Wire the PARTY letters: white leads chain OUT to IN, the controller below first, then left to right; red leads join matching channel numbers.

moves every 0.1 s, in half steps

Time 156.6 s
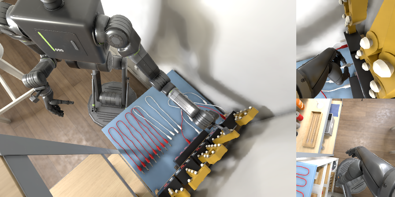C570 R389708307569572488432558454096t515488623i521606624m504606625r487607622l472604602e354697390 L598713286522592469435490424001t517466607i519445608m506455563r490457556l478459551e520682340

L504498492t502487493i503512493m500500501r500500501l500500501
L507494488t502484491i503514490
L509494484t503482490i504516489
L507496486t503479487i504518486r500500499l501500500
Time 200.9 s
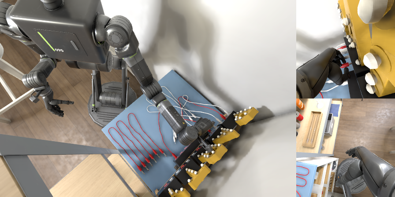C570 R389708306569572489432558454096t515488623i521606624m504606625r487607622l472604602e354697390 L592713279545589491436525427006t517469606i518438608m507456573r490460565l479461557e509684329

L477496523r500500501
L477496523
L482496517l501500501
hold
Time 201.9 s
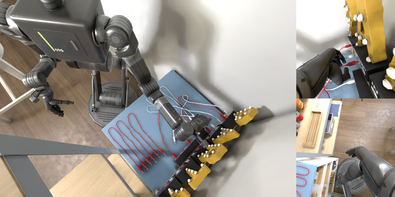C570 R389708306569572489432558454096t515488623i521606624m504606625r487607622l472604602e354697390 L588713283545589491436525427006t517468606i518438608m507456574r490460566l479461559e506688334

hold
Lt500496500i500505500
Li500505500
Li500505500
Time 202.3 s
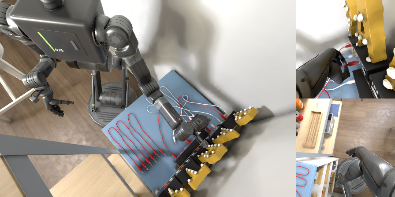C570 R389708306569572489432558454096t515488623i521606624m504606625r487607622l472604602e354697390 L588713284545589491436525427000t518463607i519444608m507456574r490460566l479461559e506688334

Lt500499500i501505499
Lt500497500i500500499
Lt500496500
Lt501496498i501505498m500500499
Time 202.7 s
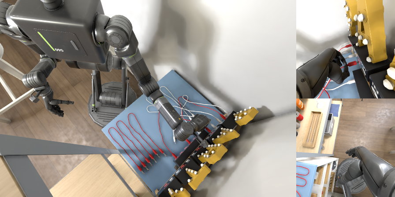C570 R389708307569572489432558454096t515488623i521606624m504606625r487607622l472604602e354697390 L588713284545589491436525427000t517462607i519446608m507456574r490460566l479461559e506688334

Lt501497497i501506497m500500497r500500498l500500499
L502498496t501496497i501507497r500500497l500500498
L504498492i501507496m500500497l500500497
L507498488t501493496m500500497r500500497
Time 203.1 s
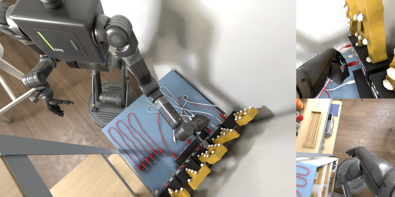C570 R389708307569572488432558454096t515488623i521606624m504606625r487607622l472604602e354697390 L588713284545589492436525427000t517462606i519447608m507456571r490460563l479461557e506688334

L510498486i502508496m500500497r500500497l500499498
L511498483t503492496m500500497
L511496483i502509495r500499498l500499499
L514494478t502490495i500510494
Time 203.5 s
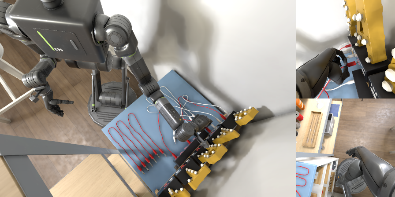C570 R389708307569572488432558454096t515488623i521606624m504606625r487607622l472604602e354697390 L589713283545589492437525427000t517463607i523447608m507456568r490459561l478460555e507687333

L517496474i498510494
L512500478t502488494i498510494
L511500483t504489494i502511494
Lt504489493i502512493
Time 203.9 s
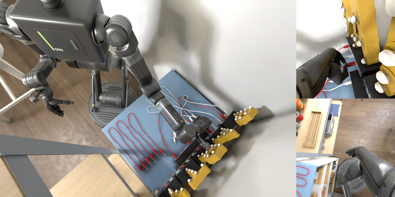C570 R389708307569572488432558454096t515488623i521606624m504606625r487607622l472604602e354697390 L590713281545589492437526427000t515462606i519447608m507456567r490459560l478460555e508686331

L510500486
Lt504487492i502513492l501500499
hold
Lt504486492i502514491m500500499r500499499
L505500489
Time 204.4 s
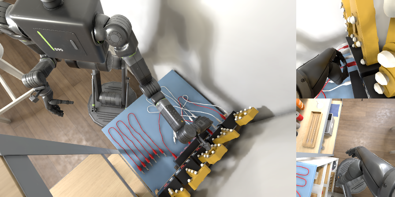C570 R389708307569572488432558454096t515488623i521606624m504606625r487607622l472604602e354697390 L591713281545589492437526427000t515462606i519447608m507456567r490459560l479460554e508685330

L498500497t505485491i503515491
L492500503
L491500504t505484490i504516489m500500499r500500499l500500499
L492500503
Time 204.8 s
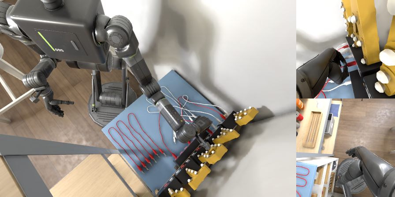C570 R389708306569572489432557454096t515488623i521606624m504606625r487607622l472604602e355697390 L590713281545589491436525427000t516462606i519447608m507456566r490458559l479460554e507687332

Lt504483489i504517488l500499499
hold
L497496499t504482488i504518487m500499499r499499499
hold
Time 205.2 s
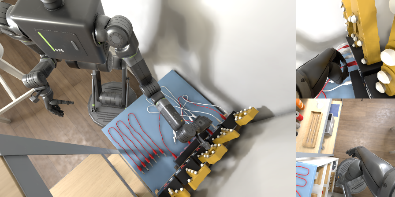C570 R389708306569572489432558454096t515488623i521606624m504606625r487607622l472604602e354697390 L590713281545589491436525427000t516462606i519448608m507455565r490457558l478459553e507687332

Lt504480487i504519486l500500499
hold
Lt505479486i505520485m500500499r500500499
L497498499t505478485i505520484
hold
Lt505477484i505521483m500500499r500499499
hold
Lt505478485i505520484r500500499
Lt503486491i503511491m500501503r500502502l500500502
Lt502499497i500498497m499501504r500501503l501502506
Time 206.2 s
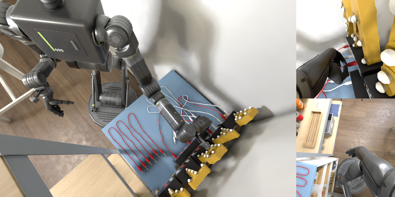C570 R389708306569572489432558454096t515488623i521606624m504606625r487607622l472604602e354697390 L590713282545589491436525427000t516462607i519448608m507455564r490458557l478459552e507686332

Lt501505500i499491500m499501506r500502505l500502504
Lt502506500i499491500r500501504l500501502
Li499492501l500500502
Li499498500m500500502r500500502
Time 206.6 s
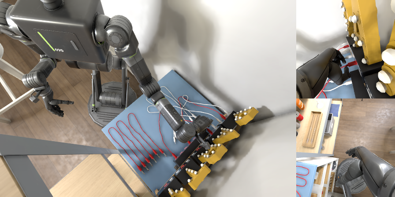C570 R389708306569572489432558454096t515488623i521606624m504606625r487607622l472604602e354697390 L590713282545589491436525427005t518467606i518438608m506457570r490459562l478461557e507687332

Lt499500500m500500502r500500502
Lt499499500i500501500m500500502r500500502l501500502
Lm500500502r500500502
L497494499m500500502r500500502
L490488499m500500502
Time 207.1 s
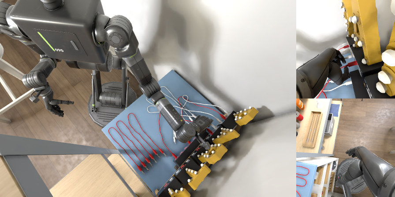C570 R389708306569572489432558454096t515488623i521606624m504606625r487607622l472604602e354697390 L590713282545589491436525427004t517467606i518439608m506457572r490459565l479461559e507687332

L484482506m500500502
L482476519498504501500
L482476541494508502500m500499501
L482486570491512504500
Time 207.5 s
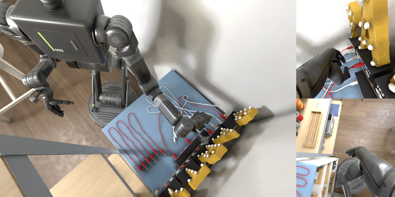C570 R389708306569572489432558454096t515488623i521606624m504606625r487607622l472604602e354697390 L587709286544589488434524429004t517466606i518439608m506457574r490459566l479461559e505689337

L483498593489514505500
L482512603493510504500
L480524603497504502500e467520602
L477534595e465514595
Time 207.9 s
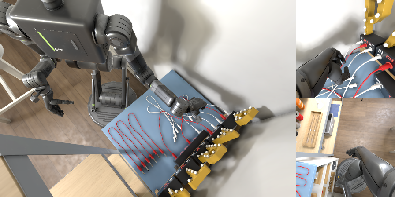C570 R389708307569572488432558454096t515488623i521606624m504606625r487607622l472604602e354697390 L583711306541589480429518432004t517466606i518439608m506456574r490459566l479461559e499695358

L477542585e477502599
L480554567500500500500e494492595
L483562547e503486580
L487566528e497492550
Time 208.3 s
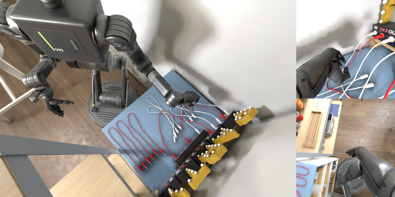C570 R389708307569572488432558454096t515488623i521606624m504606625r487607622l472604602e354697390 L579724321540589480429517432004t517466606i518439608m506456574r490459566l479461559e496694376

L491560511e501494526
L494554499e500498507
L498542487498500501500e502500492
L500530471496500505500
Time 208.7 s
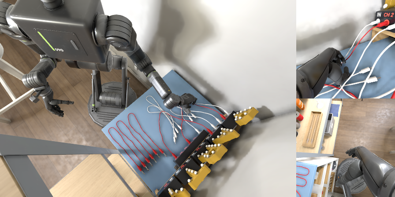C570 R389708306569572488432558454096t515488623i521606624m504606625r487607622l472604602e354697390 L579734320540589479428516432004t517466606i518439608m506456574r490459566l479461559e496694379

L499520462493502507500
L491512458492504510500
L483508456491506511500
L474504455491508511500
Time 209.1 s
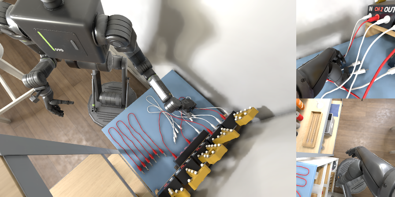C570 R389708306569572489432558454096t515488623i521606624m504606625r487607622l472604602e354697390 L577737312533591473426507433004t517466606i518439608m506456574r490459566l479461559e497695373

L473502460492508510500
L477500470493506507500
L485498481494504506500
L492498491
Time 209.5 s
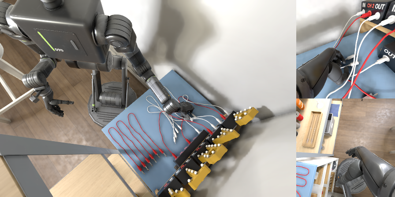C570 R389708306569572489432558454096t515488623i521606624m504606625r487607622l472604602e354697390 L572738306527591468423500436004t517466606i518439608m506456574r490459566l479461559e495696371

hold
L499498498
hold
Lt500503500i500498500
L502500496500504500500t500504500i499497500
L504504492500510500500
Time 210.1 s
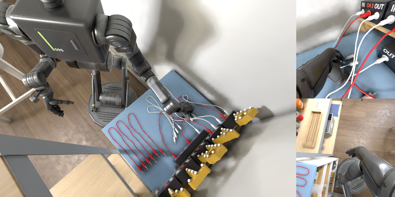C570 R389708307569572489432558454096t515488623i521606624m504606625r487607622l472604602e354697390 L572738306526591467423500437006t517468606i518438608m506456574r490459566l479461559e496695371

L508506487500512500500i500498500e516494509
L511504483500510500500e518496502
L511500481e516496492
L512498478
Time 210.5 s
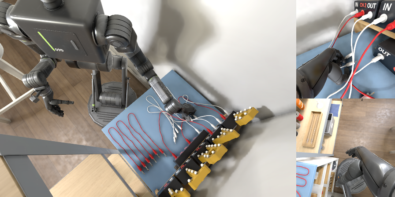C570 R389708307569572489432558454096t515488623i521606624m504606625r487607622l472604602e354697390 L575739303524591466418500442009t517470606i518435608m506456574r490459566l479461559e499695371

L510498479501502497500
L509498482
L503500491
L499502498
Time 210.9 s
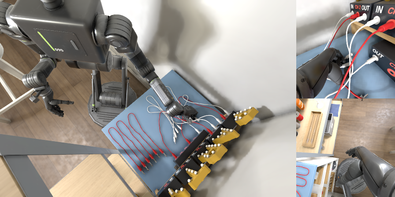C570 R389708306569572489432558454096t515488623i521606624m504606625r487607622l472604602e354697390 L577739300525591465418501443009t517470606i518435608m506456574r490459566l479461559e500694368

hold
L497500502
Li499501500
L497500499t500501501
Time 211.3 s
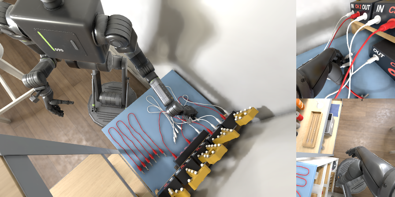C570 R389708306569572488432558454096t515488623i521606624m504606625r487607622l472604602e354697390 L577739300525591465418501443009t518470606i518435608m506456574r490459566l479461559e500694368

hold
hold
Lt500495500i501505500
hold
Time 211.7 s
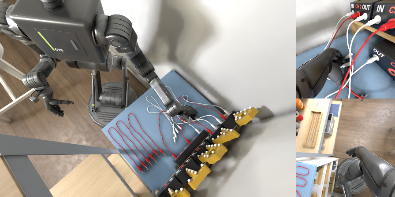C570 R389708307569572489432558454096t515488623i521606624m504606625r487607622l472604602e354697390 L577739300525591465418501443009t518470607i518436608m506456574r490459566l479461559e500694368

Li501505500
Li500505500
Li500505500
Lt500498500i500501500
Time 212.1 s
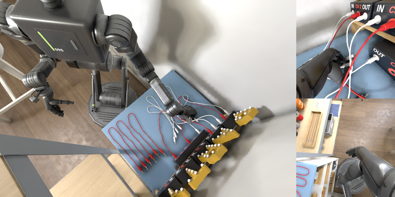C570 R389708307569572489432558454096t515488623i521606624m504606625r487607622l472604602e354697390 L577739300525591465418501443002t518466607i518442608m506456574r490459566l479461559e500694368

Lt500498498i501504498
Lt501493496i502508496m500500497r500500498l500500498
Lt501489494i502513493r500500497
Lt501488494m500500497l501500497
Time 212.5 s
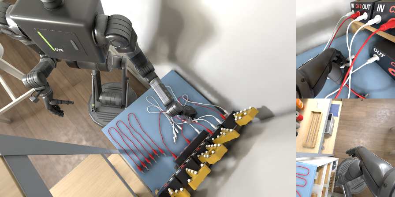C570 R389708306569572489432558454096t515488623i521606624m504606625r487607622l472604602e354697390 L577739300525591465418501443000t518465606i521444608m506456572r490459564l478461558e500694368

L499500498i500512493m500500497r500500497
Li497511494m500500497r500500497l501499498
Lm500500497l500500498
Li500511494m500500497r500500497l500500498
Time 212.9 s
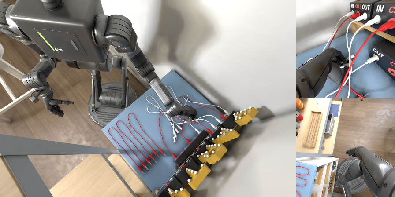C570 R389708306569572488432558454096t515488623i521606624m504606625r487607622l472604602e354697390 L577739300525590465418501443000t517465606i519445607m506456568r490460561l479460555e500694368

hold
Lt502487493m500500497r500499497l500499498
hold
Lm500500497r500499498l500499498
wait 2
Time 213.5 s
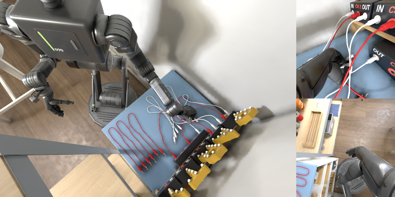C570 R389708306569572489432558454096t515488623i521606624m504606625r487607622l472604602e354697390 L577739300525590465418501443000t517465606i519445607m506456564r490459557l478459552e500694368

Lm500499499r499499499l500499499
hold
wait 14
L494496506
L489490517
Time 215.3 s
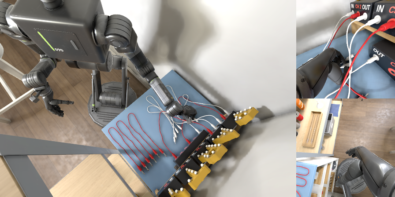C570 R389708306569572488432558454096t515488623i521606624m504606625r487607622l472604602e354697390 L577739300525590465418501443000t517465606i519445607m506455563r490458556l478458551e500694369

L484478530
L481464539t501491496i502509496r500499499
L478448546499496503500t501494497i501506497
L480434545498494504500e495494539
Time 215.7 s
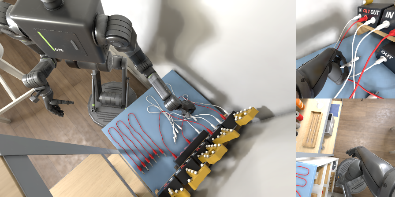C570 R389708307569572488432558454096t515488623i521606624m504606625r487607622l472604602e354697390 L573733308524591465418500442000t517465606i520444608m506455563r490457555l478458551e497694376

L487422523498492504500t501493497i500507497e508494519
L493416497499492503500t501492496i501508496e521496488
L500420464499492503500t501490495i502509495
L504432437499490506500t501489495i502510494
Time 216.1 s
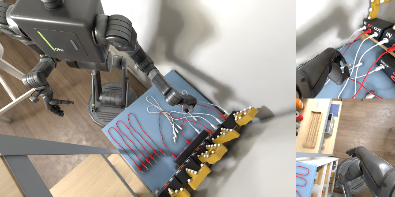C570 R389708307569572488432557454096t515488623i521606624m504606625r487607622l472604602e354697390 L571717309524591465422497438000t518465606i519445608m506455563r490457555l478458551e500694375

L504446416499490506500
L500460403498490504500e534492400
L496476397498492504500t501493497i502507496e525488401
L494490398498492504500t501494497i501506497e515484403
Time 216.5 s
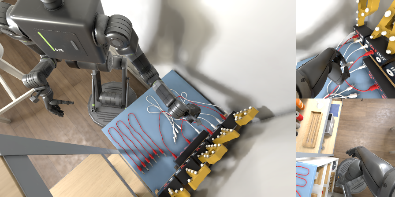C570 R389708306569572489432558454096t515488623i521606624m504606625r487607622l472604602e354697390 L572709291523591466426493433000t517465607i519444608m506455563r490457555l478458551e507692354

L494504401497492502500t501493496i501508496e505482407
L497512408497492502500t501494497i501506497e500482418
L500516428t501492496i502508496e500484435
L505514446498498501500t501491496i502509495e503484455
